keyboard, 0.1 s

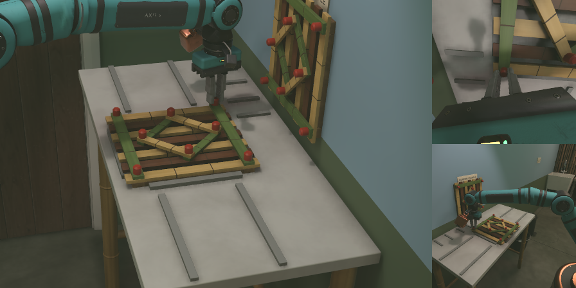R 29 804 1546, 0 100 1, -83 0 -56, 17. Camera 853, 2 52 85, 100 -4 0

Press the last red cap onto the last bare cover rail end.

> f1 x17
